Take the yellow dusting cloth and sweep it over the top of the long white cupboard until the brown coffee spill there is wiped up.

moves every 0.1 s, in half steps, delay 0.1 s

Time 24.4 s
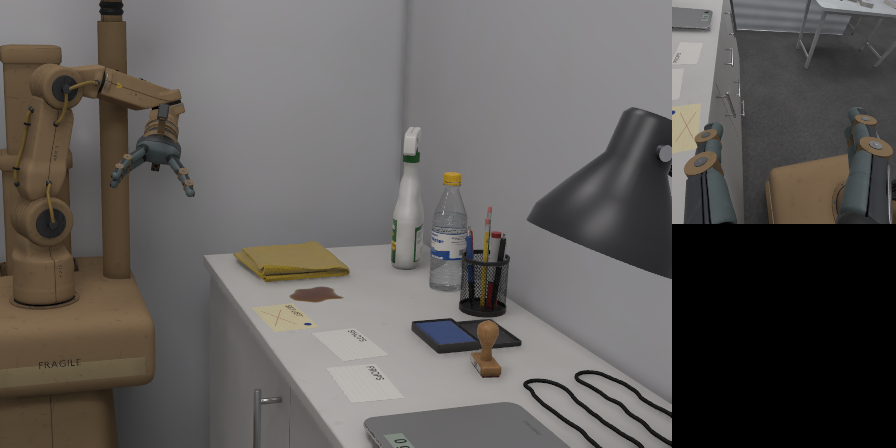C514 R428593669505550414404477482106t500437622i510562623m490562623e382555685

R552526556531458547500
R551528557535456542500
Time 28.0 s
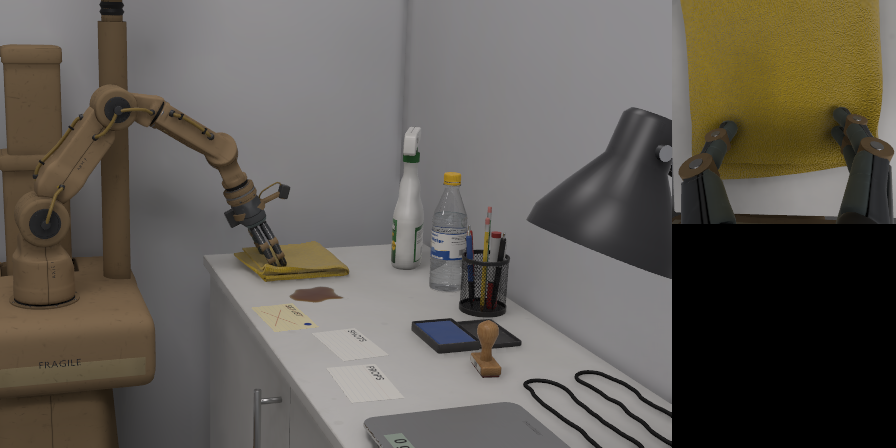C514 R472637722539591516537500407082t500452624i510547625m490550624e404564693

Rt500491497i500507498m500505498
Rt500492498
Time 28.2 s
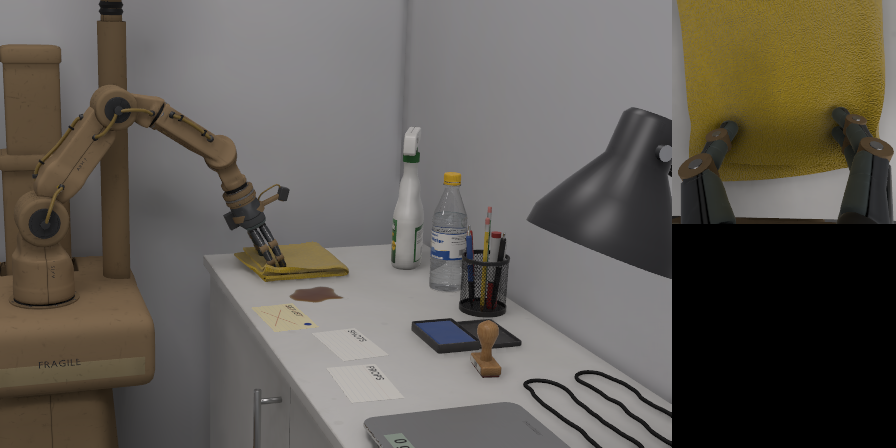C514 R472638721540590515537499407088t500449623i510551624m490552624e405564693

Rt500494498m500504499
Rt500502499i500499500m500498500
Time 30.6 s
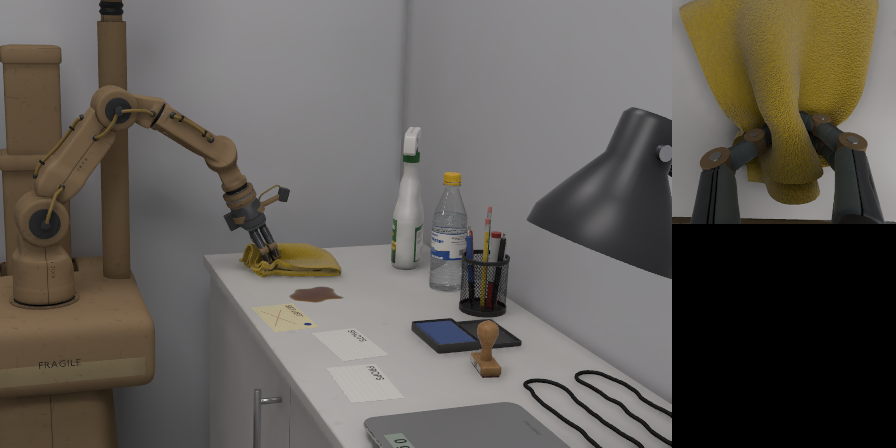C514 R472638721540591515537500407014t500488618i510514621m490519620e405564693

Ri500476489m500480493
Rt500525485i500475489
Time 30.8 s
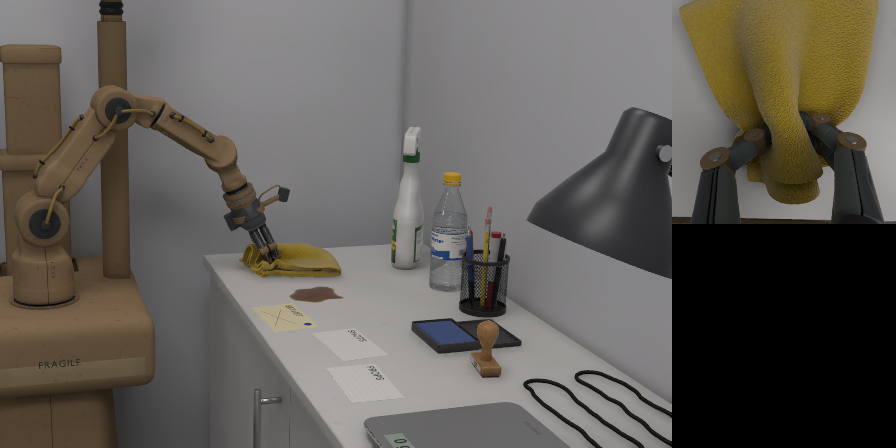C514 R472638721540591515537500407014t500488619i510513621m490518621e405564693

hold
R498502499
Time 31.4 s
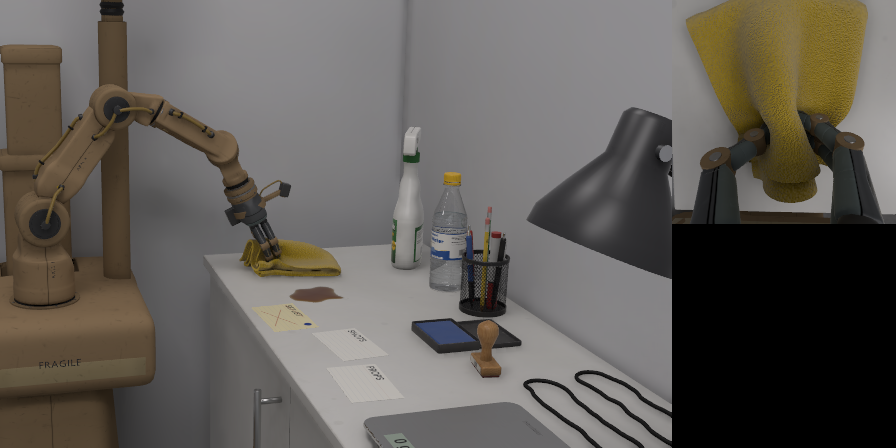C514 R472634720539591516537500407013t500487619i510513621m490516621e404563692

R521456461501496498500t500527484m500481492
R527464451501490498500
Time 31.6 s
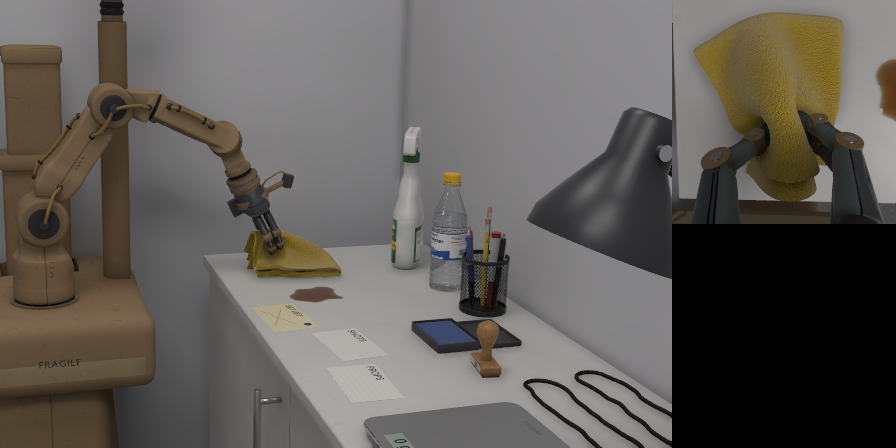C514 R474629717539591516538500407013t500487620i510513622m490516621e403563691

R531476441501488498500
R532488440501490498500i500474488
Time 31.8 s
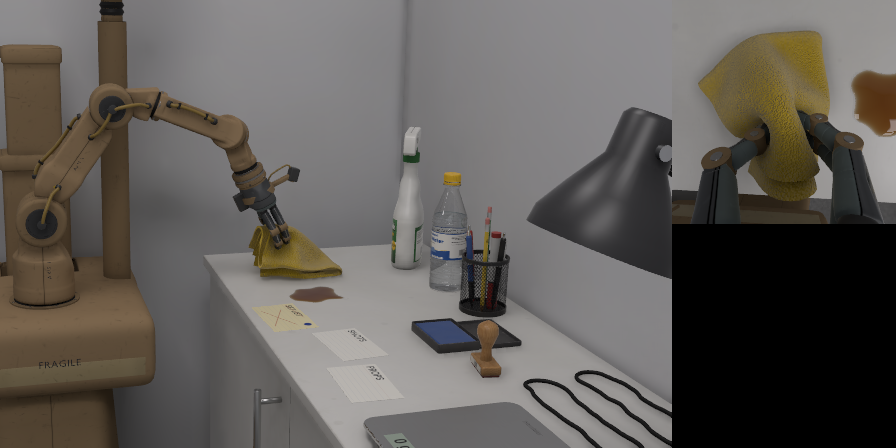C514 R478626711539590518542500409013t500487620i510512622m490516621e404563688

R526494453499492497500
R516498468498494499500t500528483m500480492
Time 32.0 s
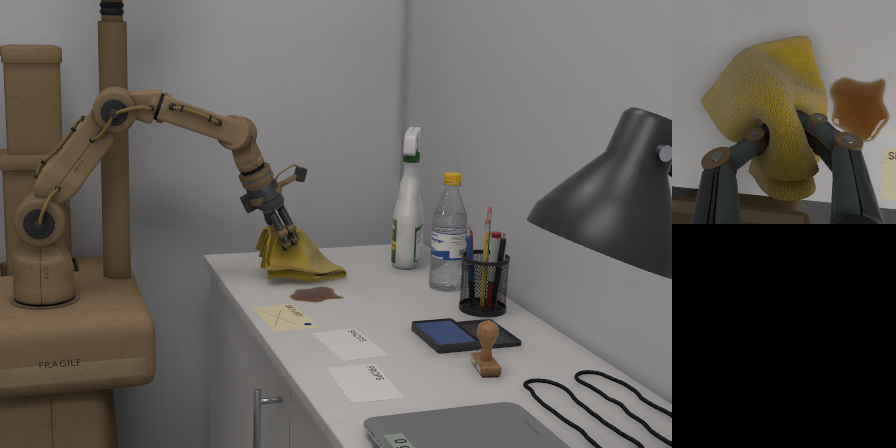C514 R481625705539590520545501411013t500487620i510512622m490516621e407564685

R506498483i500474487
hold
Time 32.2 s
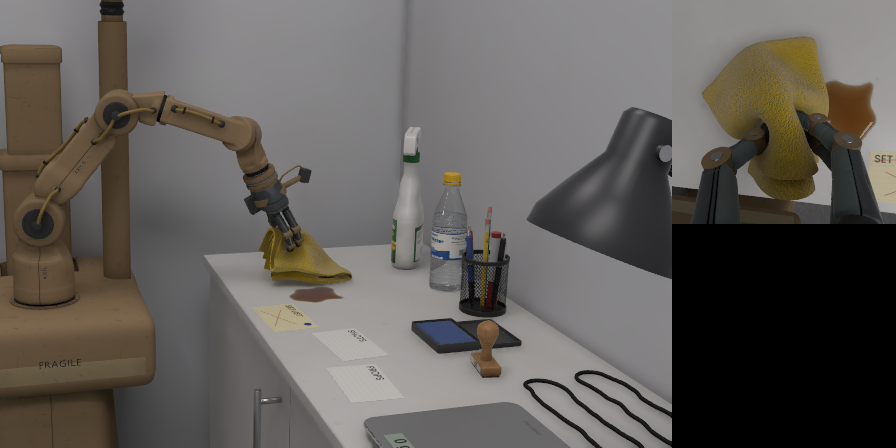C514 R483625702538590520546500411013t500487620i510512622m490516621e408565684

Rt500529482
hold
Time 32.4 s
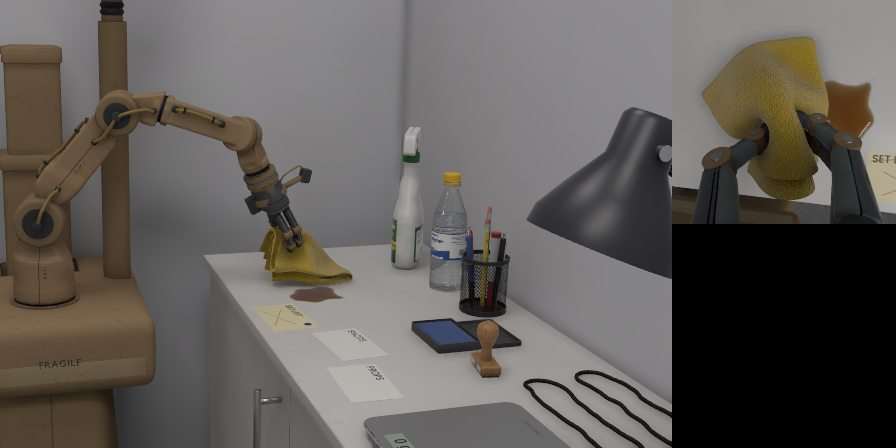C514 R483625702538590520546500411012t500487620i510512622m490516621e408565684

R498500499501498498500
hold
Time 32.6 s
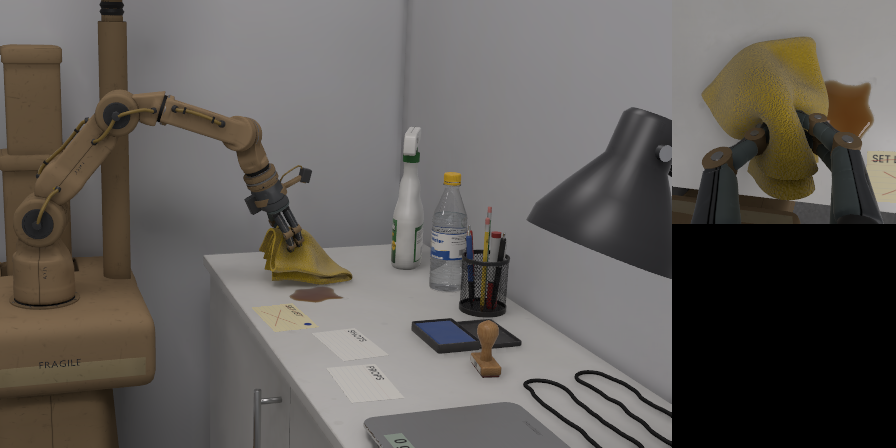C514 R483625702538590520546500411012t500487620i510512622m490516621e408565684

hold
hold
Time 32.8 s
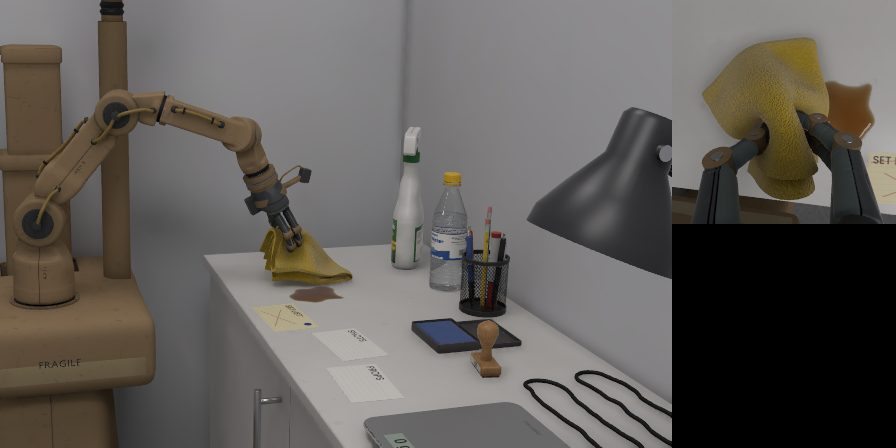C514 R483625702539590521547500412012t500487620i510512622m490516621e408565684

hold
hold
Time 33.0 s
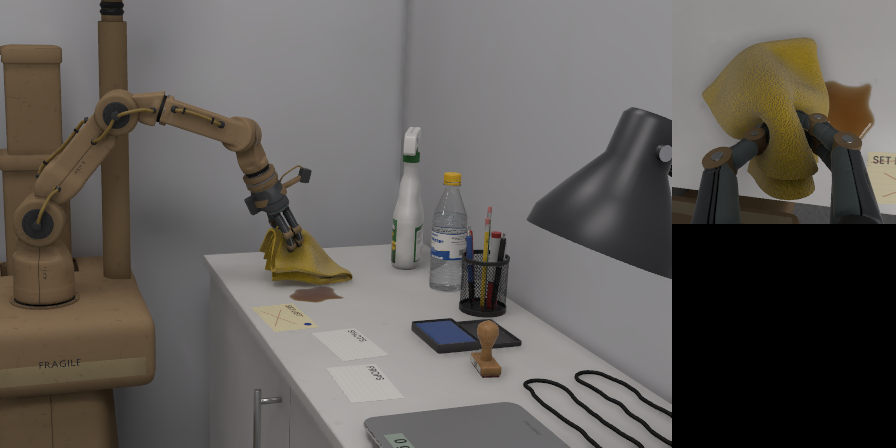C514 R483625702539590521547500412012t500487620i510512622m490516621e408565684

R502516489500496500500
R506534480500494500500
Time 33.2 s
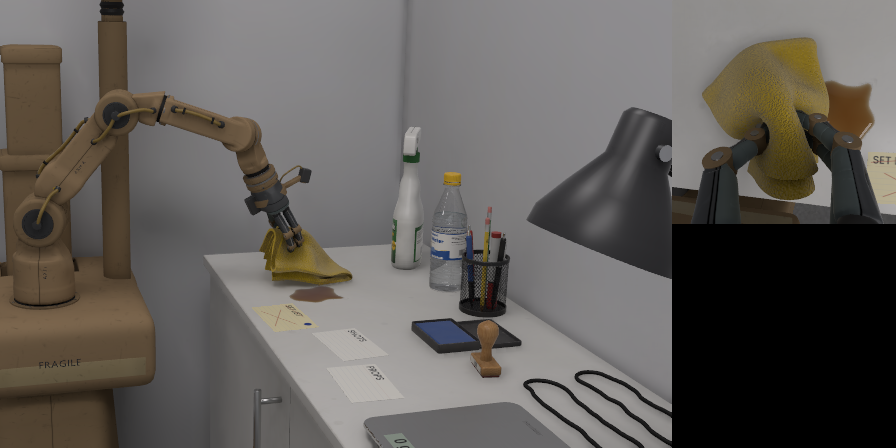C514 R483625702539590521547500412012t500487620i510512622m490516621e408565684

R509546475500492500500
R512550470500490500500
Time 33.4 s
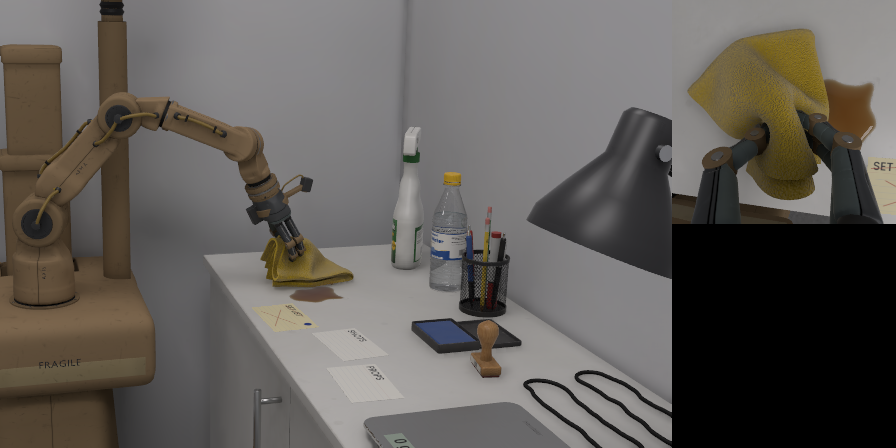C514 R484630700538590522549500413012t500487620i510512622m490516621e410566683

R516540465
R516526460501498498500
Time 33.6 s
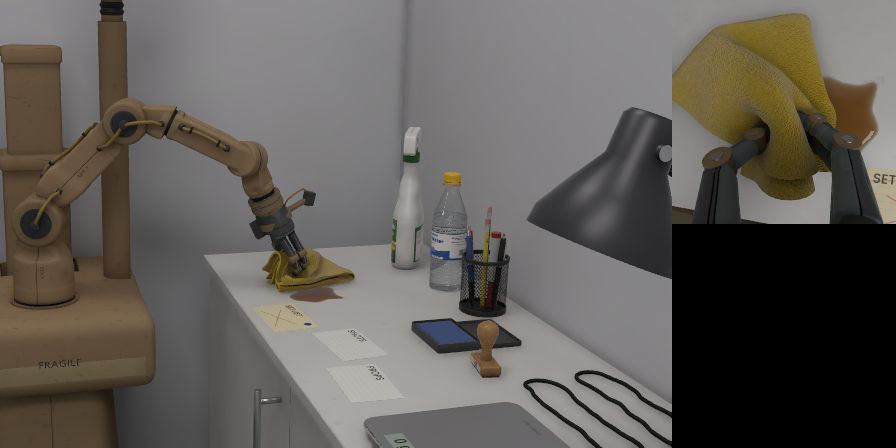C514 R486635696537590523552500414012t500487620i510512622m490516621e413568682

R518514457
R521506454499504497500
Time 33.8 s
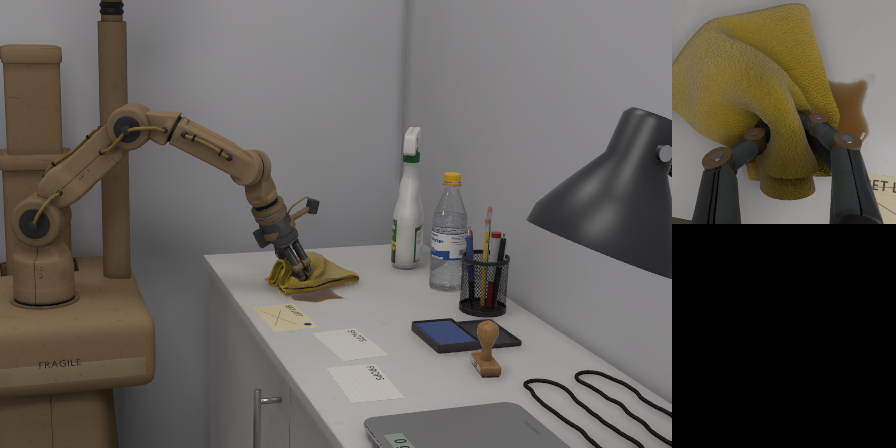C514 R488637692538590524552501415012t500487620i510512622m490515621e415570680

R521506454
R522506455500504500500
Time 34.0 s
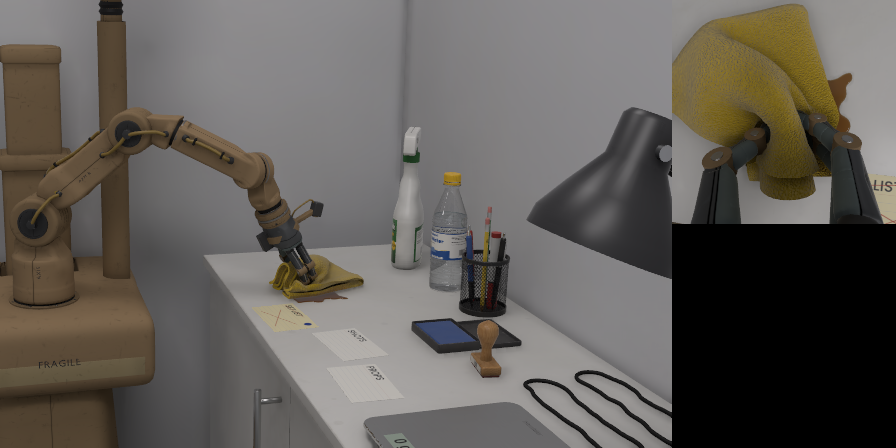C514 R490637687539589523551500414012t500487620i510512622m490515621e416571678

R525504454501506498500
R527504455499506497500
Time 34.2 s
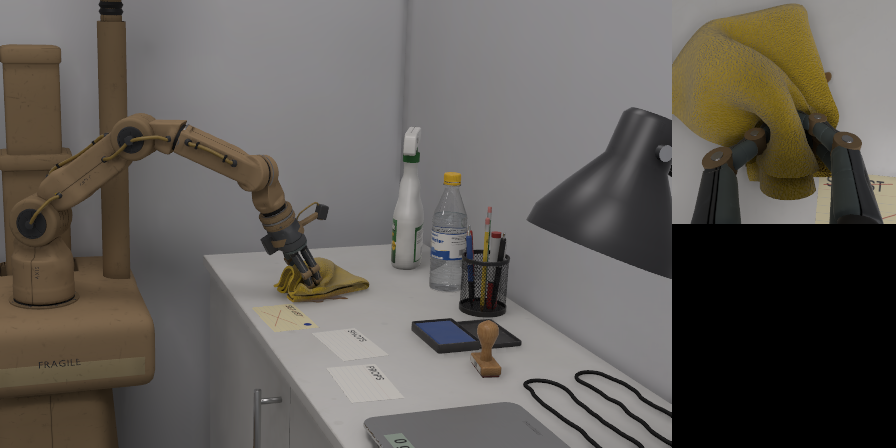C514 R493637683539589523549501413012t500487620i510512622m490515621e418574675

R526506457499506497500
R528506456501506498500
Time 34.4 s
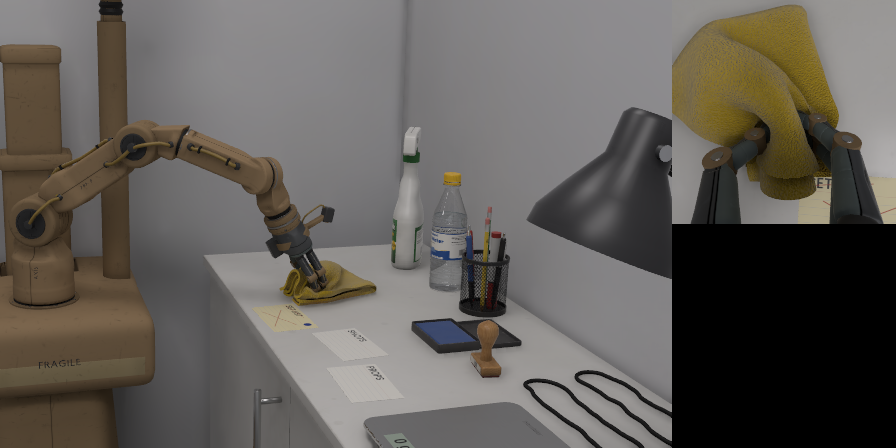C514 R495637678541589522547500412012t500487620i510512622m490515621e420576673

R530504458500506500500
R531504463498506499500
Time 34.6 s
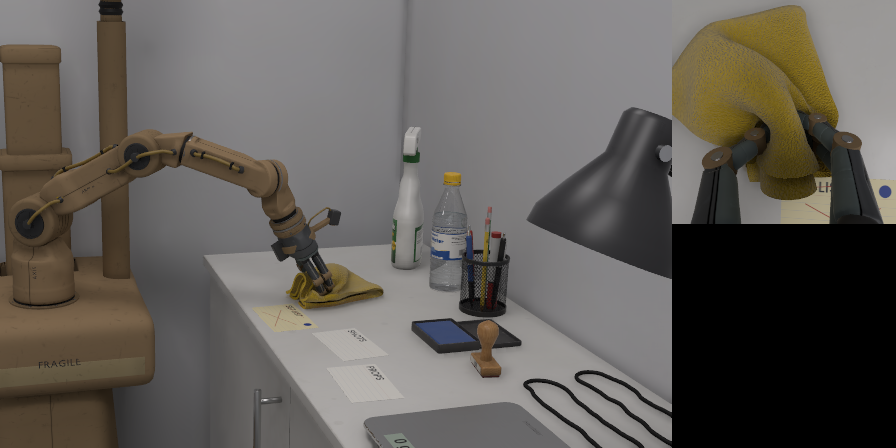C514 R498637674541589522545501411012t500487620i510512622m490515621e422580671

R530504476499504497500
R525504490
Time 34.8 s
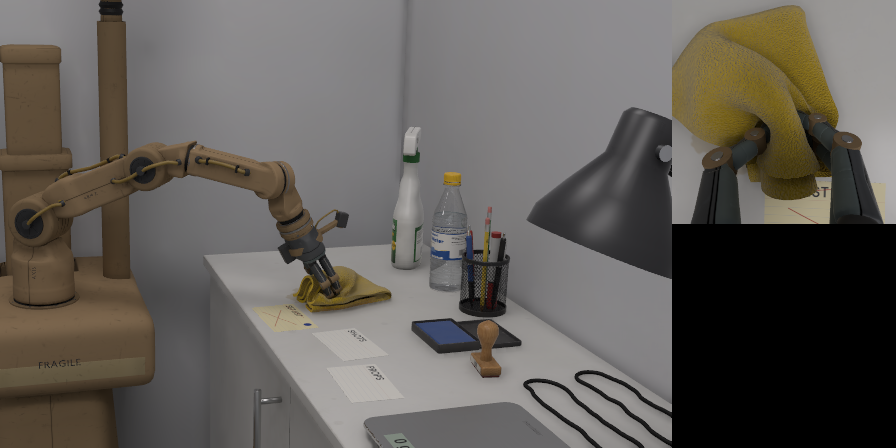C514 R502637670542588521544500410012t500487620i510512622m490515621e425585669

R521504504
R515504514e520560506
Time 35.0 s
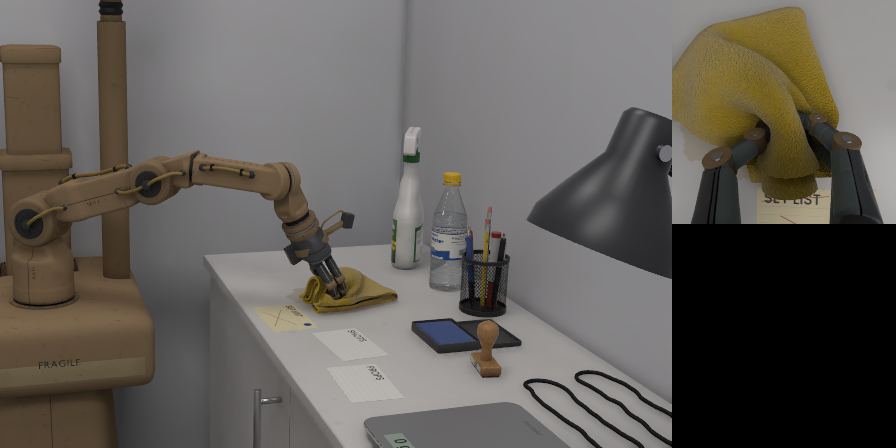C514 R504637670542588520544500410012t500487620i510512622m490515621e427591669

R502504525500500500500e503496514
R490504534502498501500e485446519
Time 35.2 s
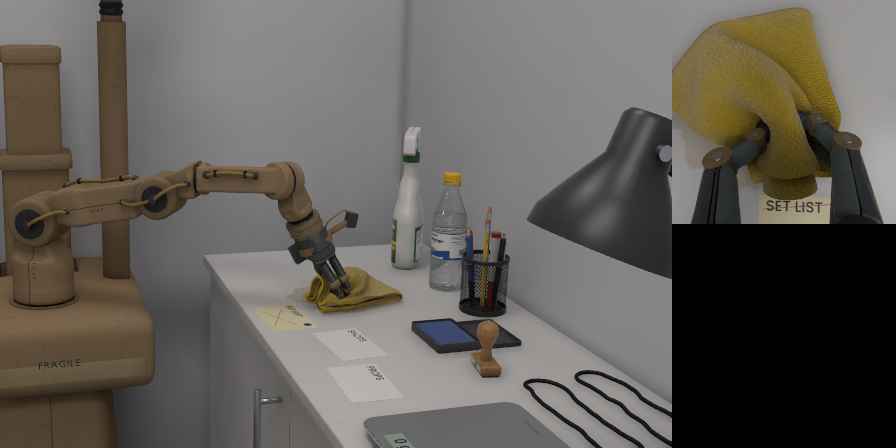C514 R505637672542588520543500410012t500487620i510512622m490516621e430597669

R480504542501496503500
R473504549499494502500
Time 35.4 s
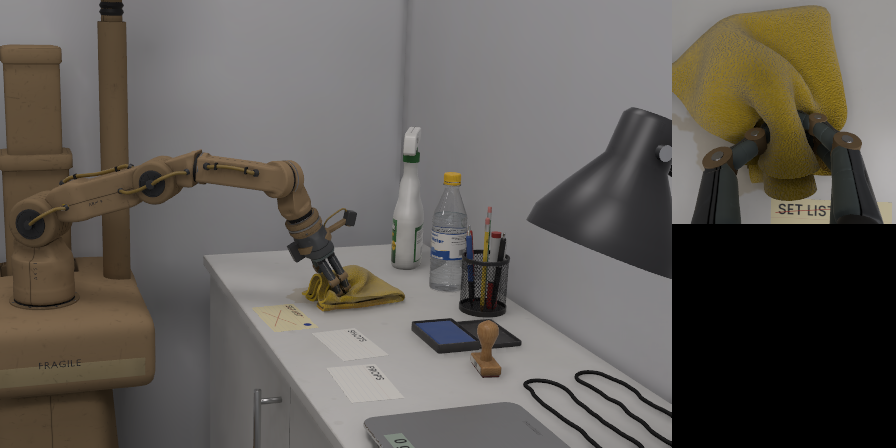C514 R504637676542588521545500410012t500488620i510512622m490516621e428591671

R471502552501494503500
R468502553501494503500
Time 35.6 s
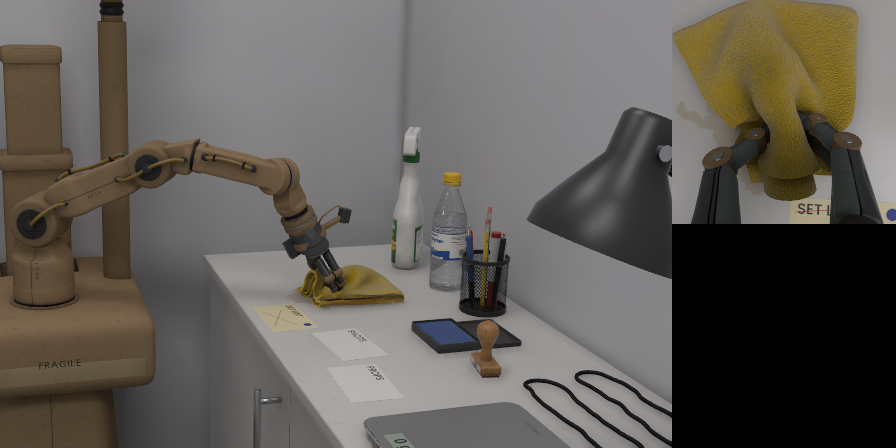C514 R501637681541589521547499412012t500487620i510512622m490516621e425585674

R469502554501494503500
R471502552501494503500
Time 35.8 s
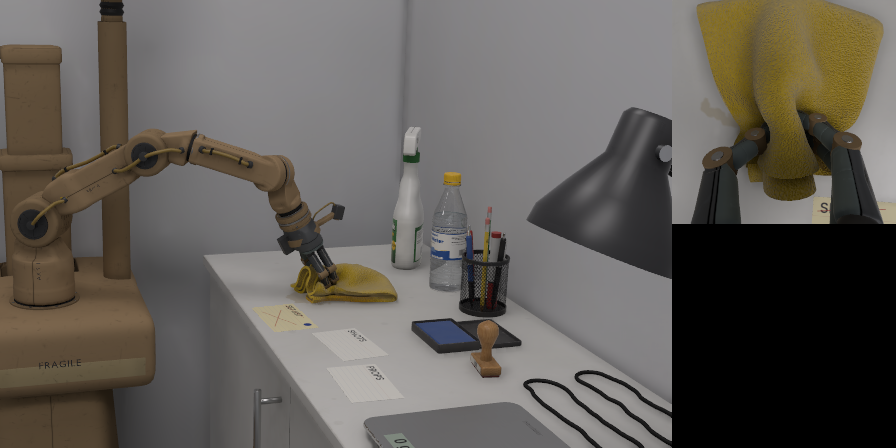C514 R498637687540589521548499412012t500487620i510512622m490516621e423580677

R471502552501494503500
R469502554501492503500
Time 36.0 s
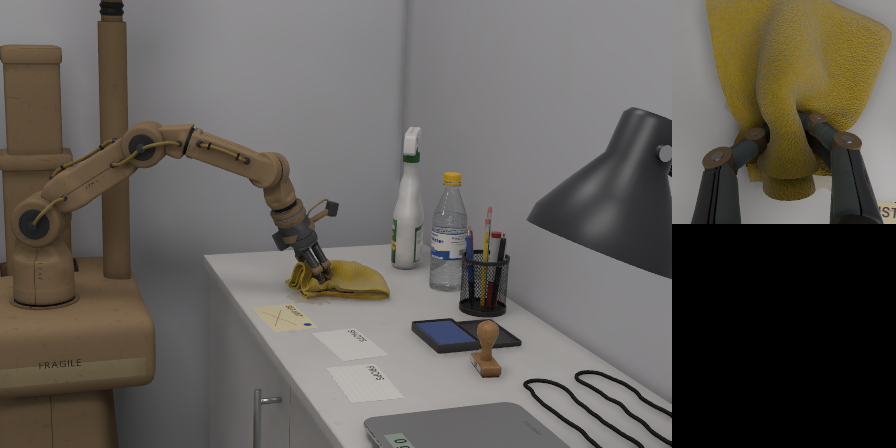C514 R496637692539589522550499413012t500487620i510512622m490516621e421577679

R472488551
R475464546503496502500
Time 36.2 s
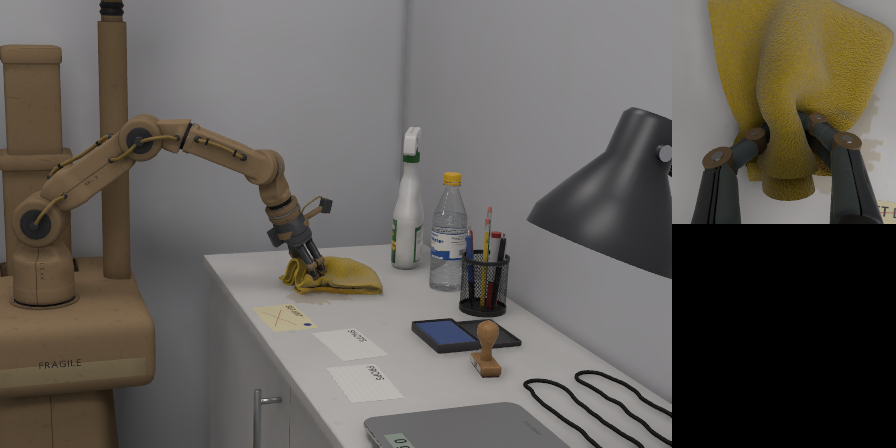C514 R493637698538590522552499415012t500487620i510512622m490516621e419575682

R472448544502500501500m500480491
R463444543502504501500
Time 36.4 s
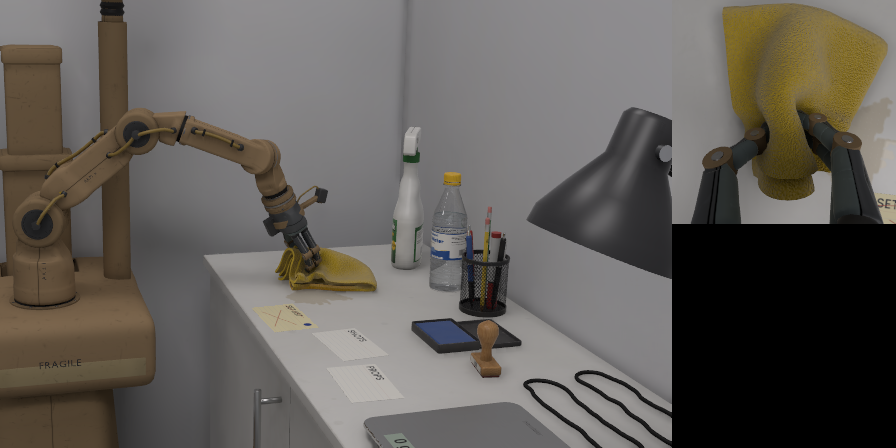C514 R490632703538590523552500415012t500487620i510512622m490516621e417572684

R451458549501510503500
R438478558499520504500
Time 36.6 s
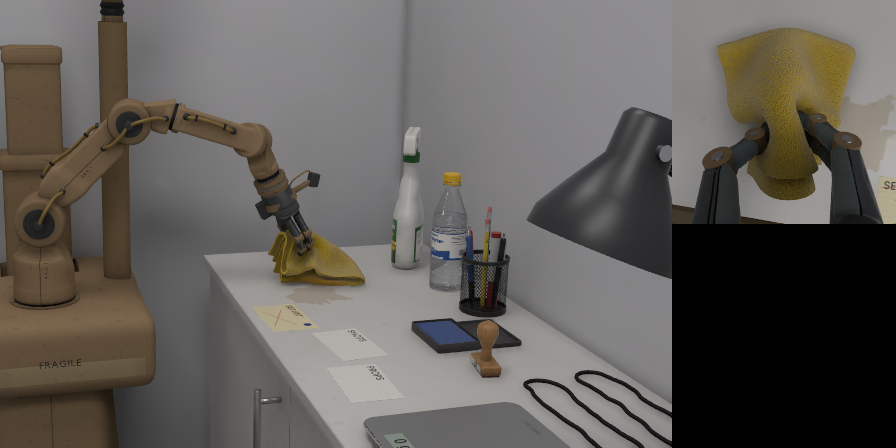C514 R486626709538590522550500413012t500487620i510512622m490516621e413569686

R441490550501520503500
R456496534502514501500
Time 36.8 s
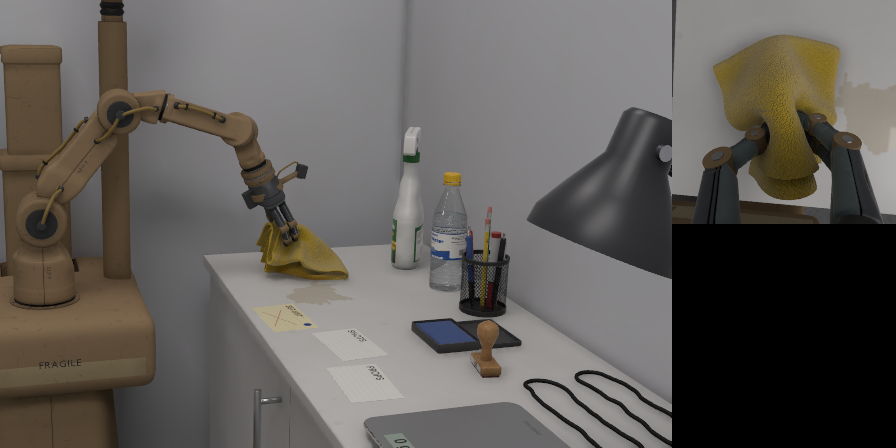C514 R479625715539590518542500409012t500487620i510512622m490516621e407565689

R475498520501508503500
hold
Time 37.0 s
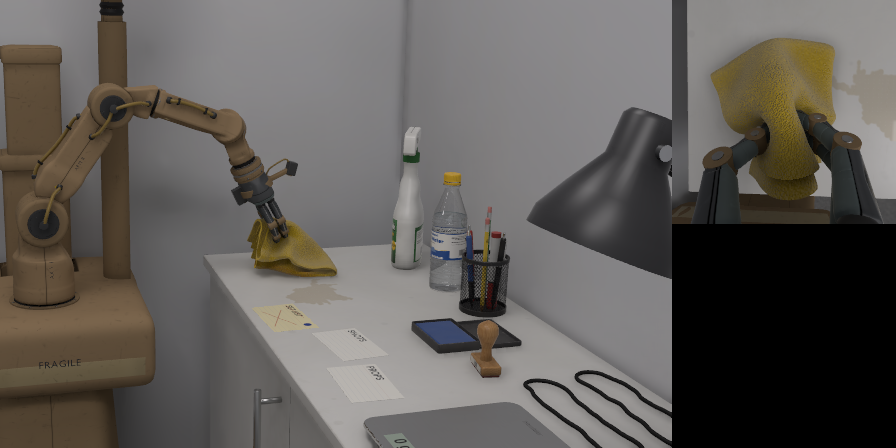C514 R475624719540590516538500408012t500488620i510512622m490516621e404563690

R497500498
hold
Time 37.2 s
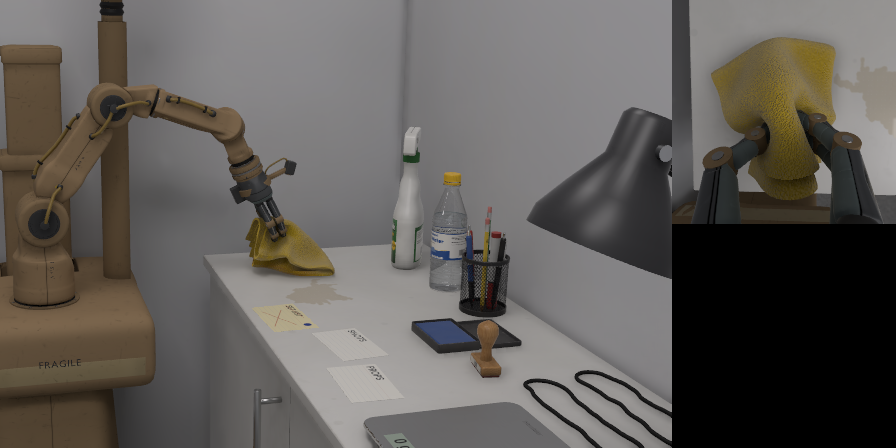C514 R475624719539591516538500407012t500488620i510512622m490516621e403563691

hold
hold
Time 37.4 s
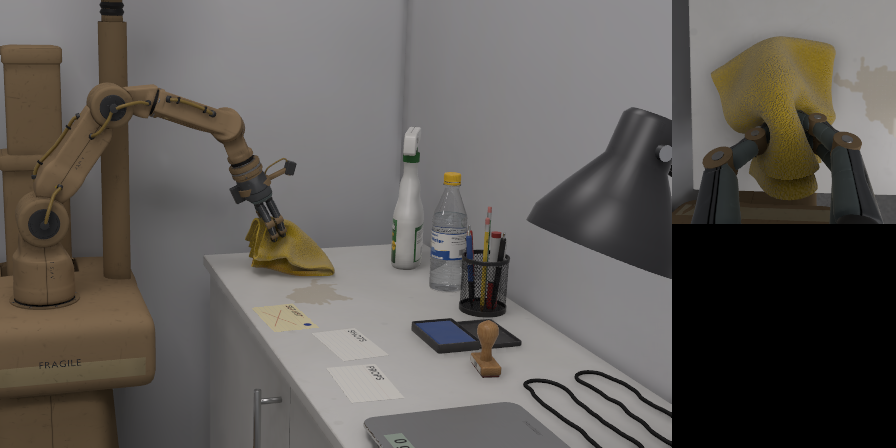C514 R475624719539591516538500407012t500488620i510512622m490516621e403563691

hold
R498514499502502501500
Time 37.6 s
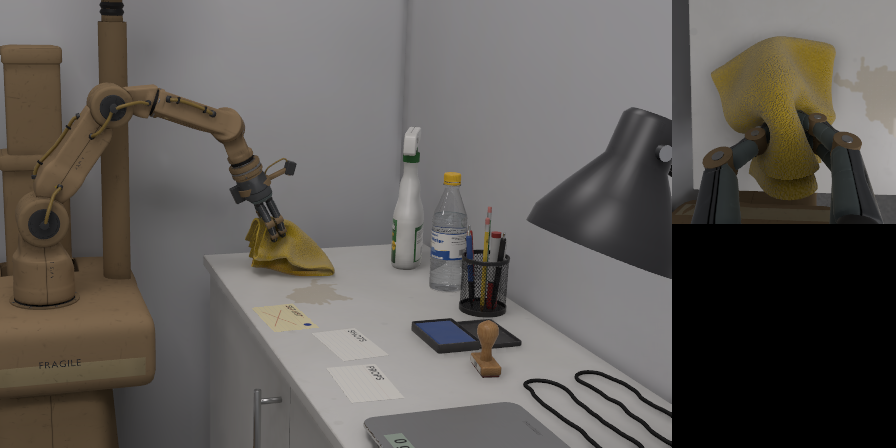C514 R475624719539591516538500407012t500488620i510512622m490516621e403563691

R498530499
R499538497501502498500
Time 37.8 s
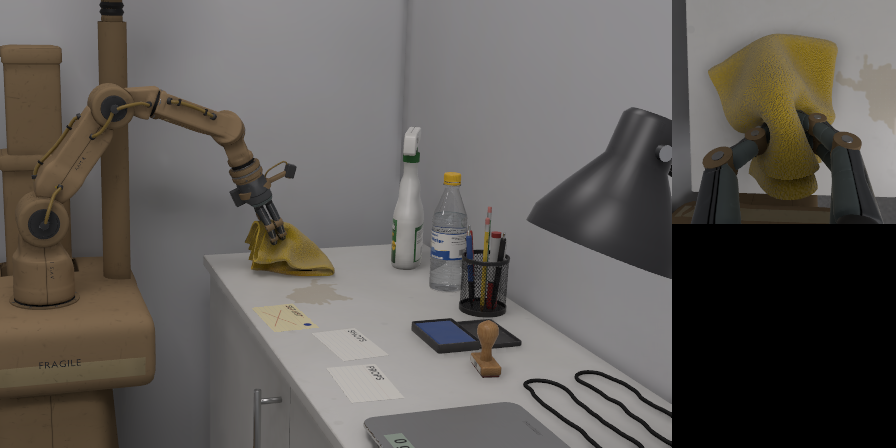C514 R475627719539591516538500407012t500488620i510512622m490516621e404563691

R498540496
R498536496
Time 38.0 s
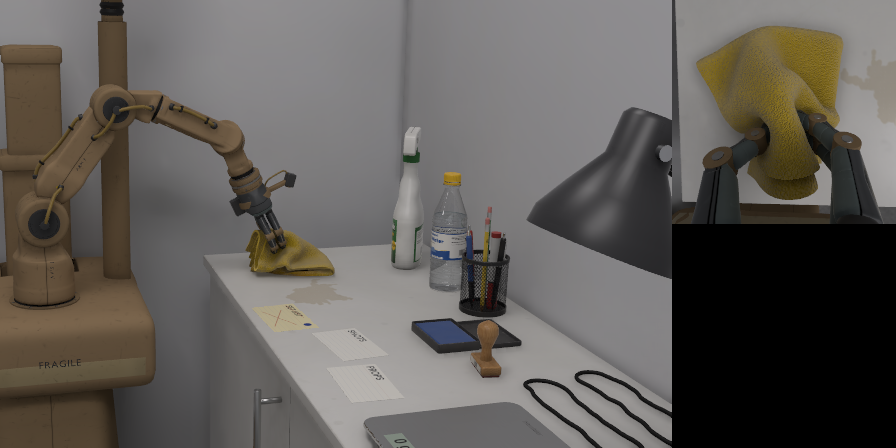C514 R475631719539591516537500407012t500488620i510512622m490516621e404563691

R498528499
R498516499
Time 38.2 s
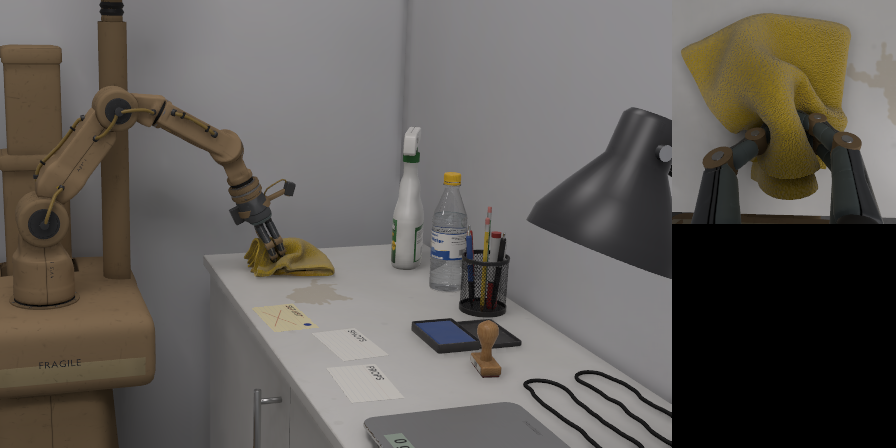C514 R475635719540590516537500407012t500488620i510512622m490516621e405564692

hold
hold
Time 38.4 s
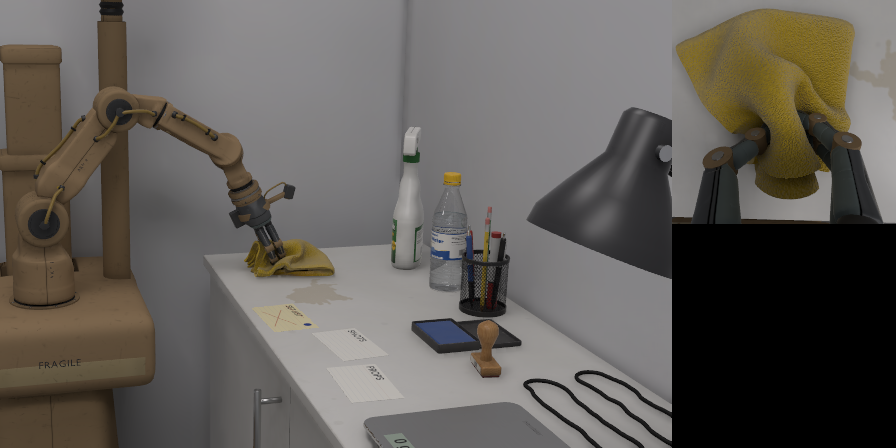C514 R474636719540590516537500407012t500488620i510512622m490516621e406564692

R499504497
Rt500517492i500486494m500490497
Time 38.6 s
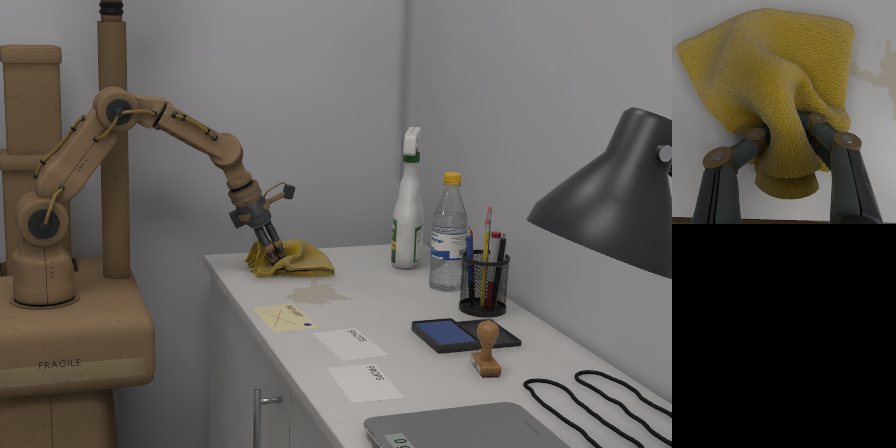C514 R475636719540590516537500407012t500488620i510512622m490516621e406564692

Rt500491501i500510501m500510502
Rt500472502i500527501m500524502
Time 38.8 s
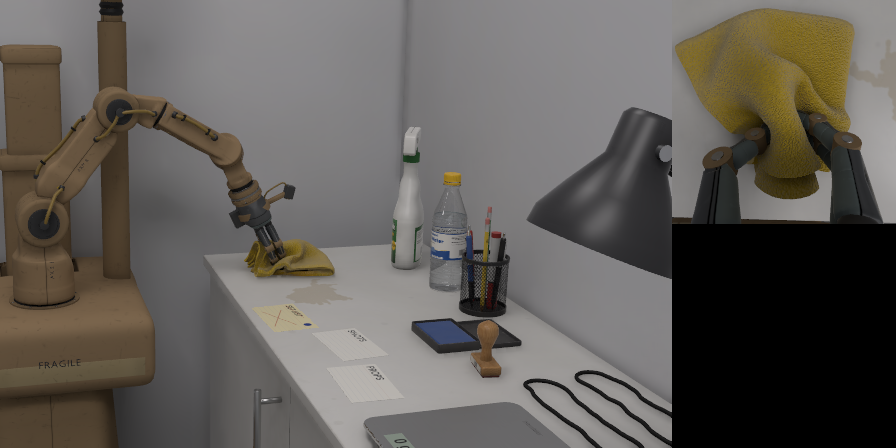C514 R475636719540590516537500407014t500487620i510513623m490517622e406564692

Rt500469501i500530500m500526501
Rt500470499i500528498m500525499
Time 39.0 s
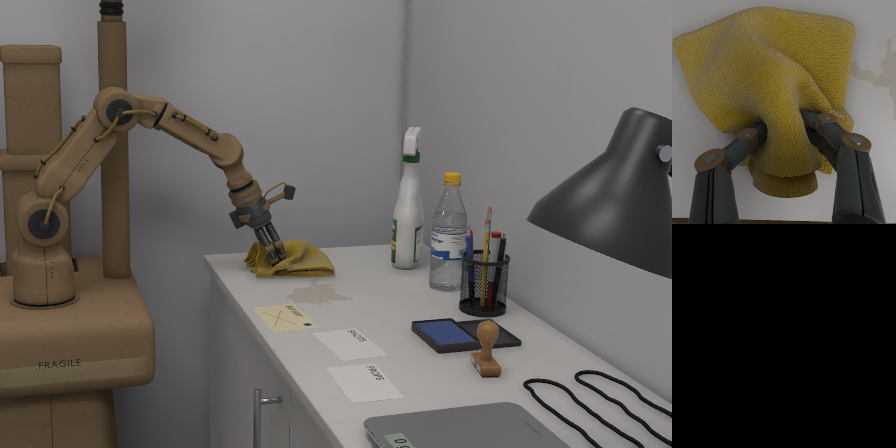C514 R475636719539590516537500407039t500473622i510526624m490527623e406565692

Rt500479498i500521497m500520499
Rt500486498i500515497m500514498
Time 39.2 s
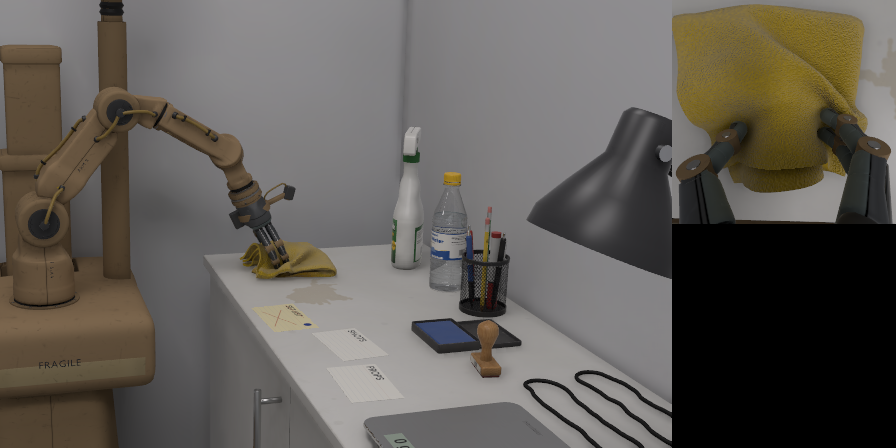C514 R474636719539590516537500407071t500456622i510541623m490541623e406565692

R499496497t500491498i500511497m500511498
R499482497t500490498i500513497m500513498
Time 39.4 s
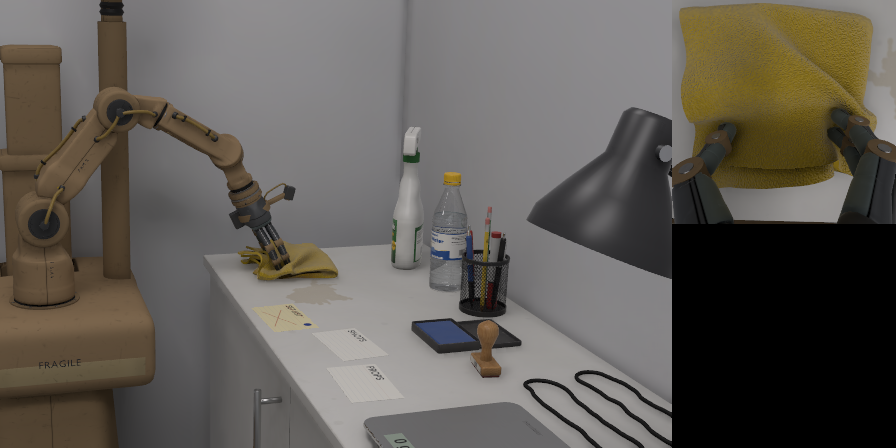C514 R474636719539591516537500407086t500448621i510549622m490548622e406565692

R499464497t500487497i500516497m500517497
R498450496t500492501i500511501m500515499
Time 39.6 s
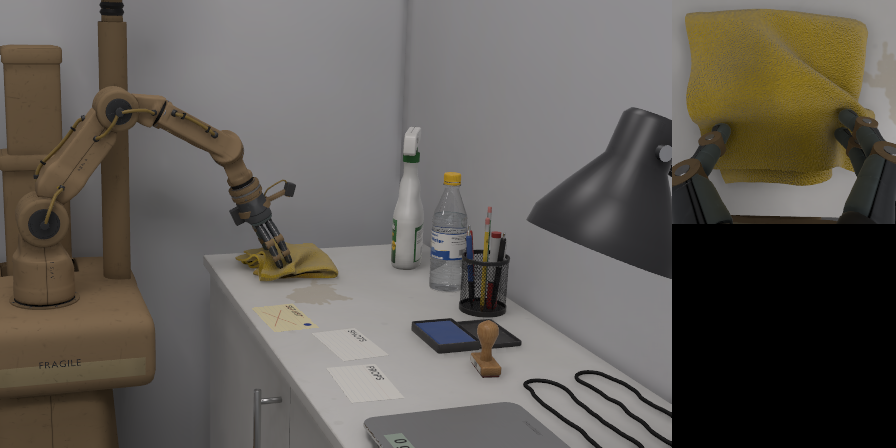C514 R475634719539591516537500407099t500443620i510556620m490555621e405564692

R495440497t500495502i500504503m500507501
R493428496t500500504m500499503
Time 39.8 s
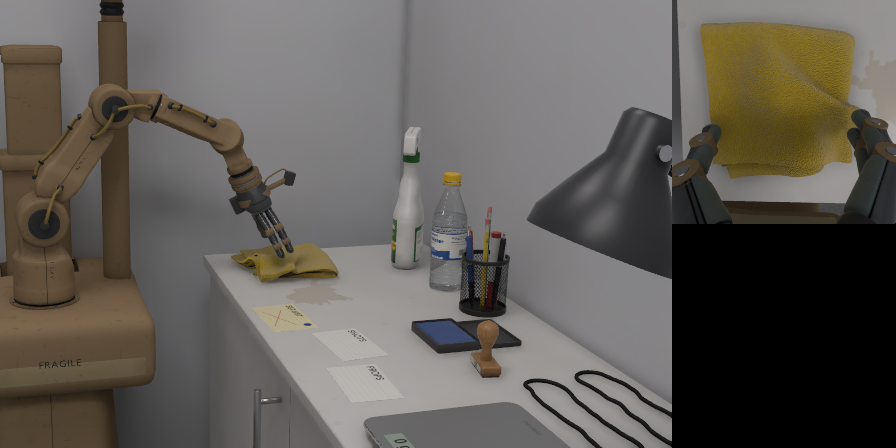C514 R474628719539591516537500407106t500436619i510565620m490566620e404563691

R490420493
R488414492t500501501
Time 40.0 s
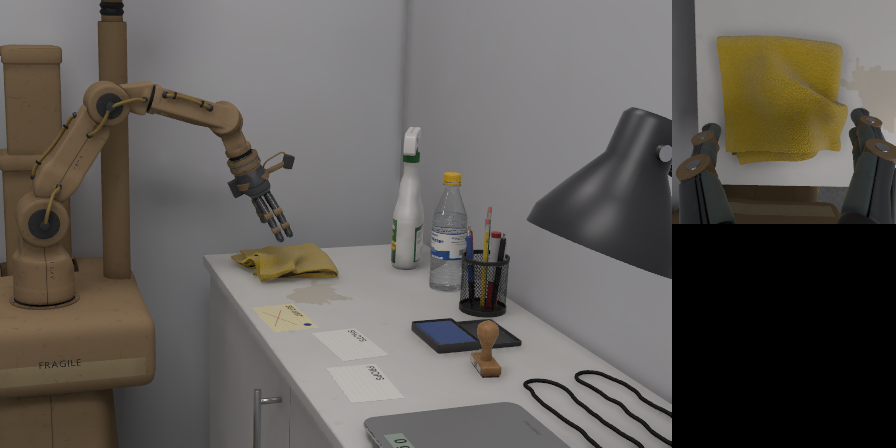C514 R474619719540590516537500407106t500435621i510564622m490565622e402562690

R488412492i500499501
R490432493
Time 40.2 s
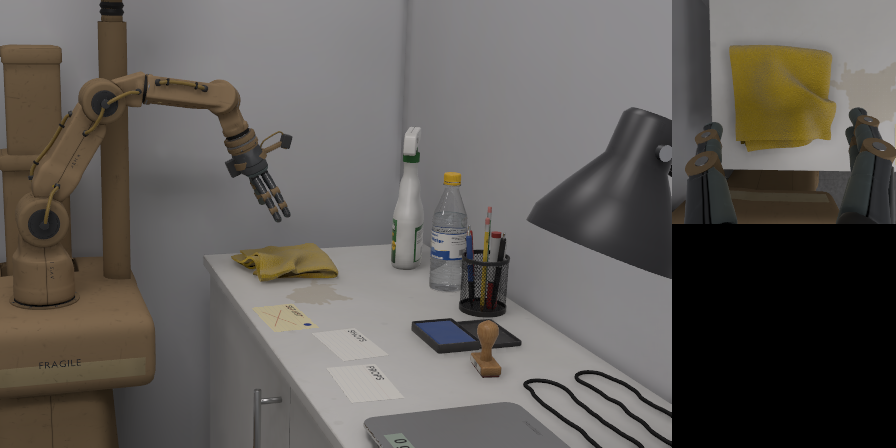C514 R472609718540590516537500407106t500436622i510563623m490563623e400561689

R492456495
R495478497
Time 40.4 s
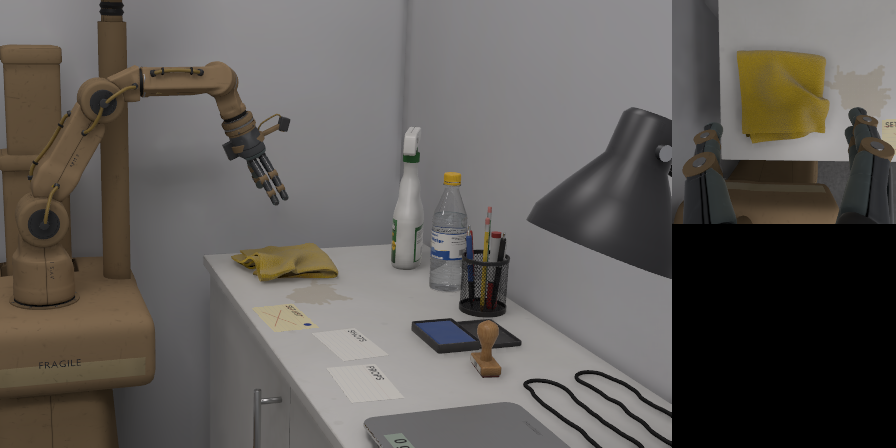C514 R471603718540590516537500407106t500436622i510563623m490563623e399560689

hold
hold
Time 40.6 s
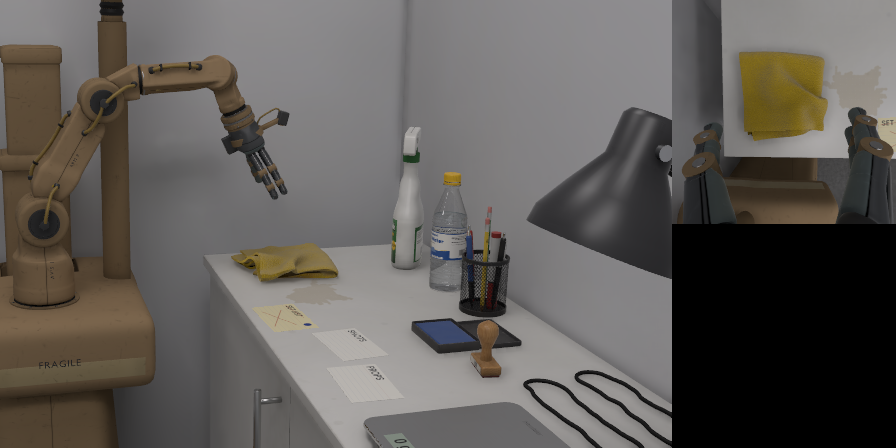C514 R471601718539591516537500407106t500436622i510563623m490563623e399560689

hold
hold
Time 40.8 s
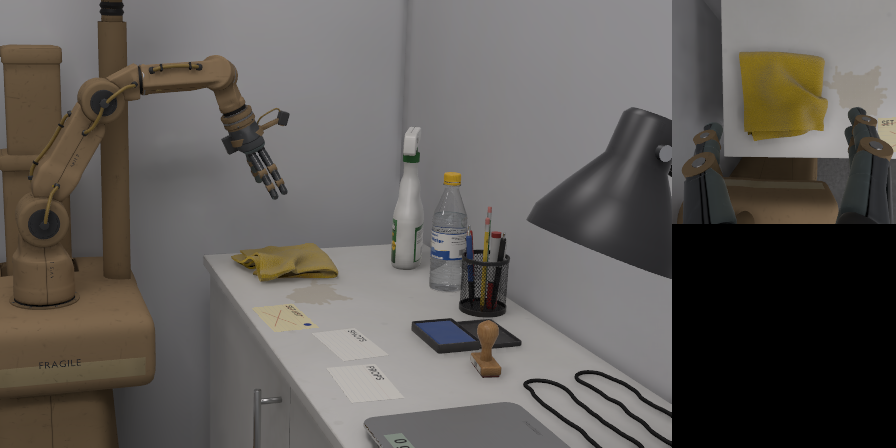C514 R471601718539591516537500407106t500436622i510563623m490563623e400560689

hold
hold
